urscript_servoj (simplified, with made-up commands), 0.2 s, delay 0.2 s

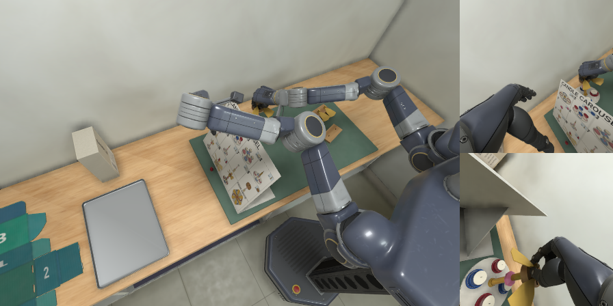R joints 13 97 -101 71 52 -52 43, 676 -17 207, 33 -21 -92, 86 47 20, 0, tips 15 41 123, 23 53 125, 6 45 63, -10 43 56, -22 42 51. L joints -9 111 75 60 -55 -107 -57, 601 290 418, 2 -23 -97, -93 35 -10, 96, tips 15 12 123, 21 -106 124, 4 -106 125, -13 -107 122, -28 -104 102. Torso joints 567. Base. Camera 198 537 981, 39 -33 -86, -60 -80 4
right: servoj([0.2342, 1.6890, -1.7627, 1.2405, 0.9085, -0.9113, 0.7458])
right: rq_move(255)
right: set_thumb([0.015, 0.041, 0.123])
right: set_index([0.023, 0.053, 0.125])
right: set_middle([0.006, 0.045, 0.063])
right: set_ring([-0.010, 0.043, 0.056])
right: set_little([-0.022, 0.042, 0.051])
left: servoj([-0.1495, 1.9427, 1.3077, 1.0395, -0.9601, -1.8620, -0.9890])
left: rq_move(0)
left: set_thumb([0.015, 0.012, 0.123])
left: set_index([0.021, -0.106, 0.124])
left: set_middle([0.004, -0.106, 0.125])
left: set_ring([-0.013, -0.107, 0.122])
left: set_little([-0.028, -0.104, 0.102])
set_torso([0.567])
set_base([0.000, 0.000, 0.0000])

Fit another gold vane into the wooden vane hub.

right: servoj([0.3664, 1.6935, -1.7541, 1.2790, 1.1613, -0.6505, 0.3121])
right: set_thumb([0.021, 0.049, 0.120])
right: set_index([0.018, 0.044, 0.121])
right: set_ring([-0.011, 0.042, 0.056])
left: servoj([-0.1485, 1.9473, 1.3060, 1.0361, -0.9615, -1.8641, -0.9858])
set_torso([0.565])
set_base([0.000, 0.000, 0.0002])
